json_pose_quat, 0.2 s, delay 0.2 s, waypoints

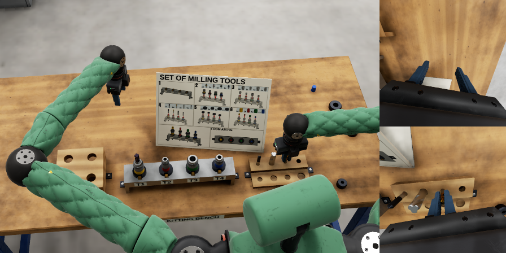R 546 -135 857, 0 0 -100, 17 -99 0, 9. L 803 477 952, 0 0 -100, 97 -23 0, 65. Base. Camera -387 272 2426, 57 -3 -82, -5 -100 0
{"right": {"position": [0.546, -0.135, 0.857], "rotation": [0.001, 0.996, 0.085, 0.002], "gripper": 0.009}, "left": {"position": [0.803, 0.477, 0.952], "rotation": [0.002, 0.785, 0.620, 0.000], "gripper": 0.065}, "base": [0.000, 0.000, 0.000]}

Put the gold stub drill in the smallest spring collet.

{"right": {"position": [0.546, -0.135, 0.907], "rotation": [-0.001, 0.996, 0.085, -0.001], "gripper": 0.000}, "left": {"rotation": [0.000, 0.789, 0.614, 0.000]}}
